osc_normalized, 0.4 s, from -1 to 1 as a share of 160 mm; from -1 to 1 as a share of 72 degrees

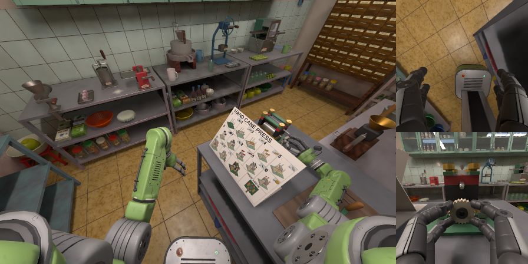R 601 -499 77, 88 48 0, 48 -88 1, 29, tips 18 -22 146, 18 23 146, -18 21 146, -18 -22 146. L 434 148 33, 0 0 -100, 0 -100 0, 126, tips 18 74 147, 18 -74 147, -18 -74 147, -18 74 147. Base. Camera 113 -1 656, 69 1 -72, 1 -100 0

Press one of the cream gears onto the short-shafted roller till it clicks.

[0.087, 0.043, -0.011, 0.000, 0.000, 0.000, 0.78, 0.000, 0.000, 0.000, 0.000, 0.000, 0.000, 0.000, 0.000, 0.000, 0.000, 0.000, 0.000, 0.000, 0.000, 0.000, 0.000, 0.000, 0.000, -1.00, 0.000, 0.000, 0.000, 0.000, 0.000, 0.000, 0.000, 0.000, 0.000, 0.000, 0.000, 0.000, 0.000, 0.000, 0.000]
